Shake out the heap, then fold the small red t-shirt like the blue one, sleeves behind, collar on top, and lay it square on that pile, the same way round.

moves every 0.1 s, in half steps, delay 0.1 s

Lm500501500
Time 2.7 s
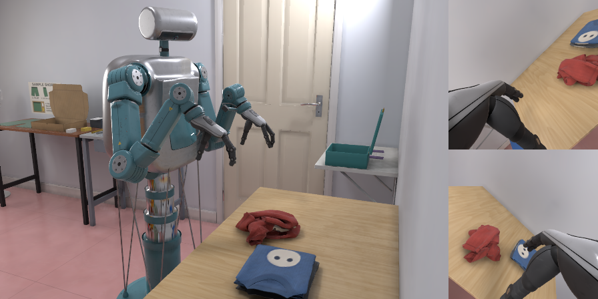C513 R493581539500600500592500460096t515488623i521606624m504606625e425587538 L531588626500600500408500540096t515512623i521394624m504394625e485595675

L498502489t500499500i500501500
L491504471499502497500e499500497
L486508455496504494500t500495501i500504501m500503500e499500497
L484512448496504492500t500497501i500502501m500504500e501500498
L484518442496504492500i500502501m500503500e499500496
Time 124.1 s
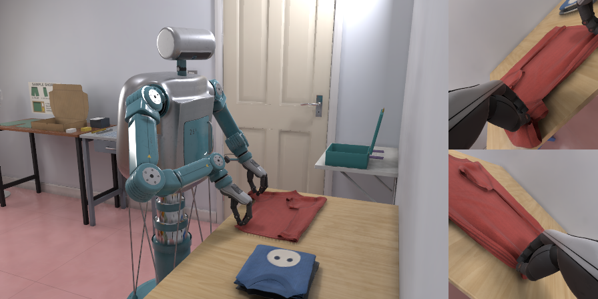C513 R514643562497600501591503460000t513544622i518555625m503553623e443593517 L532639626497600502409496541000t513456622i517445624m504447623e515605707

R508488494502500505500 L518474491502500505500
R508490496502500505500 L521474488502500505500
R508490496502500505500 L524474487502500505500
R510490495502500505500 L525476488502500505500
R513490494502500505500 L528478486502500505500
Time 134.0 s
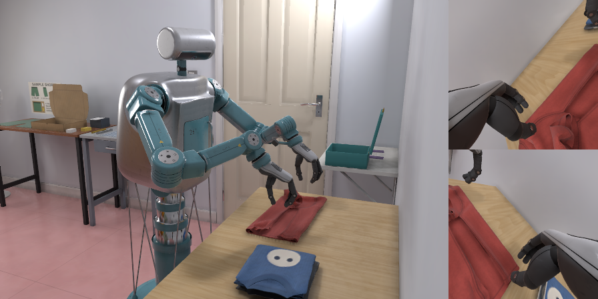C513 R546619547501600500597499477028t515525624i521568625m504568625e461580512 L578619609501600500419501559035t515478624i522428625m504428625e537592690

L471504509500526500500t500503500i500497500m500497500
L471504511500528500500
L471504511500528500500t500504500i500497500m500497500
L469506510500528500500
L469506510499530502500t500504500i500497500m500497500
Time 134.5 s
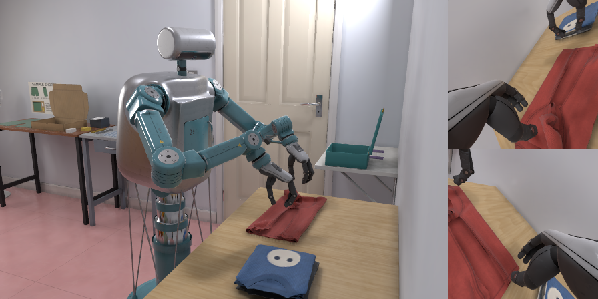C513 R546619547501600500597499477028t515525624i521568625m504568625e461580512 L570620611501600499436501577043t515482624i522424625m504424625e536592698

L468508512499530502500
L468508512500530500500t500503500i500497500m500497500
L468508512500530500500
L468510512500530500500
L466512514500528500500
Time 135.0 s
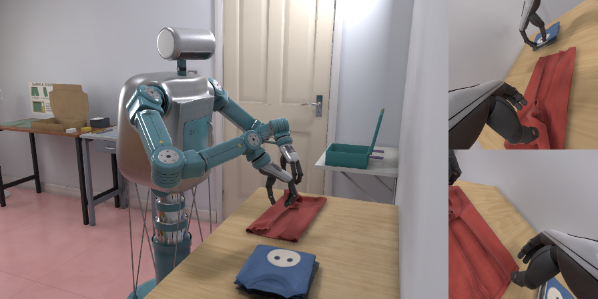C513 R546619547501600500597499477028t515525624i521568625m504568625e461580512 L562623614501600499459501591050t515485624i522421625m504421625e534590705

L464516513500528500500
L466520512501528503500
L473522510501526503500
L483524507500524500500
L490530503500518500500
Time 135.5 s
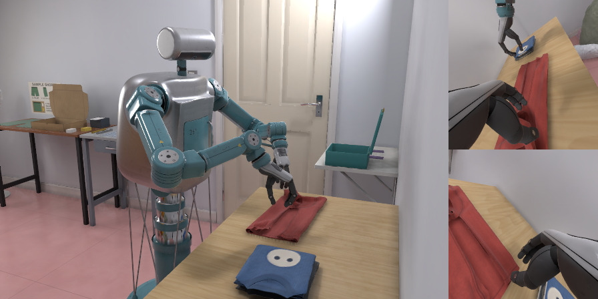C513 R546619547501600500597499477028t515525624i521568625m504568625e461580512 L554628617500600500482500598050t515486624i522421625m504421625e533589710

L497536501500512500500
L502540501500506500500
L506542500500504500500
L511534499
L513518498500502500500
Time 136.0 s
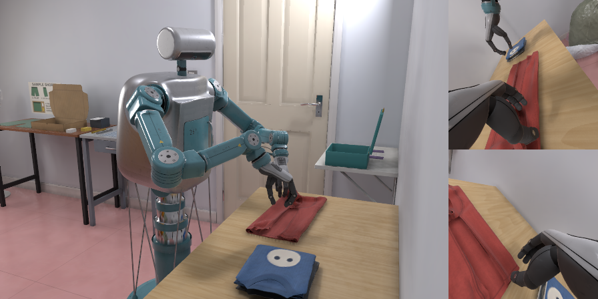C513 R546619547501600500597499477028t515525624i521568625m504568625e461580512 L555637617500600500489500599050t515486624i522421625m504421625e531591709

L515504499
L519498500
L523498501
L523500500
L525500500
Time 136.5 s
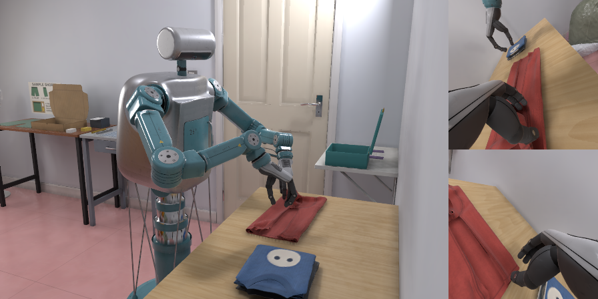C513 R546619547501600500597499477028t515525624i521568625m504568625e461580512 L560638617500600500490500599050t515486624i522421625m504421625e533590708

L526500498
L530500500
L530500500
L530500500
L532500500
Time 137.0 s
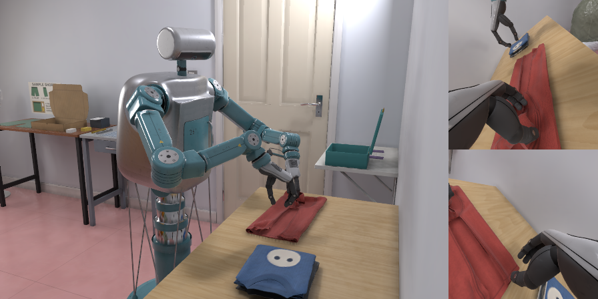C513 R546619547501600500597499477028t515525624i521568625m504568625e461580512 L567638617500600500490500599050t515486624i522421625m504421625e535589705

L534500501
L536500500
L539498498500502500500
L539500498
L538500500500502500500
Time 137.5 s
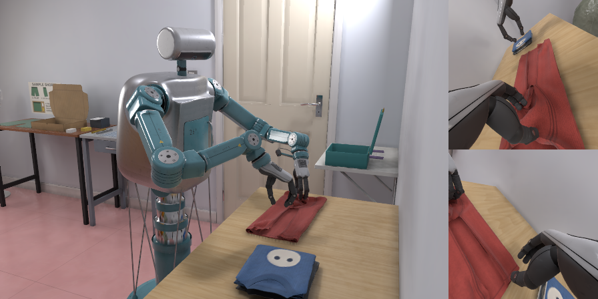C513 R546619547501600500597499477028t515525624i521568625m504568625e461580512 L577638617500600500491500600050t515486624i522421625m504421625e538588701

L536500500500502500500
L536500500
L534500501501502498500
L529500502i500501500
L523498501500504500500
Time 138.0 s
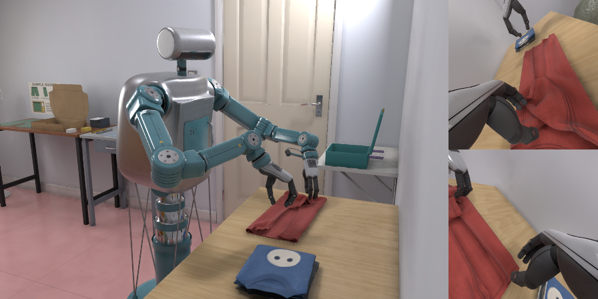C513 R546619547501600500597499477028t515525624i521568625m504568625e461580512 L586638617500600500492500600050t515486624i522421625m504421625e541586696

L518494502500506500500t500497500i499502500m500501500
L516488501500508500500t501492500i499504500m500503500
L516484501500508500500t500497500i500502500m500501500
L514478503500508500500t500491499i500506499m500504499
L512474502500508500500t500501500i500501500m500502500
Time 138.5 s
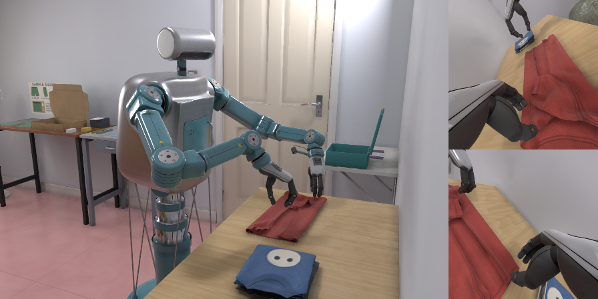C513 R546619547501600500597499477028t515525624i521568625m504568625e461580512 L590635618500600499499501600041t515480624i521425625m504423625e543583693

L511472504500508500500t500502500
L509472503500506500500t500503500m500501500
L508474503500506500500
L506474502500506500500m500501500e510482501
L503476503
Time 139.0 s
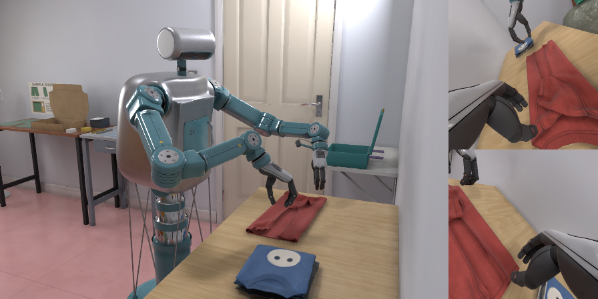C513 R546619547501600500597499477028t515525624i521568625m504568625e461580512 L592628619500600499505501600041t515481624i521425625m504425625e546580692

L501482503500504500500
L500492500
hold
L500500500
hold
B501500500
B509496500
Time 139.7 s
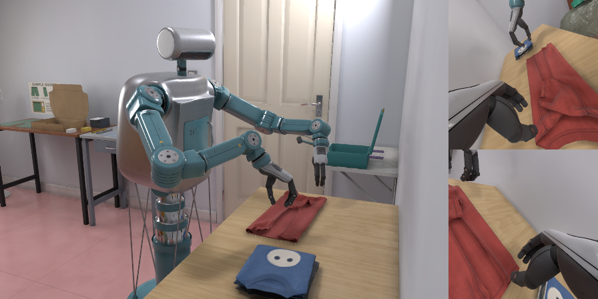C513 R546619547501600500597499477028t515525624i521568625m504568625e461580512 L593625619500600499507501600041t515481624i521425625m504425625e547578692

B523491500
B534486500
B536485500
B527489500
B512495500
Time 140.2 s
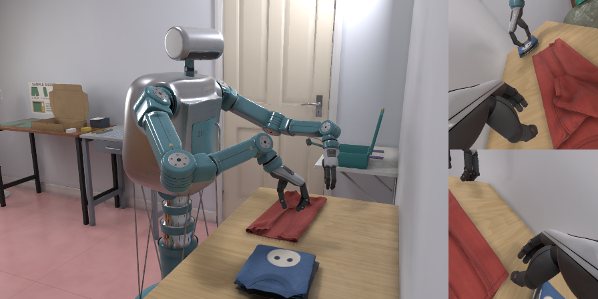C513 R557619535500600500597500477028t515525624i521568625m504568625e472580500 L604626608500600500507500600041t515481624i521425625m504425625e558578680

Li500501500
hold
hold
hold
hold
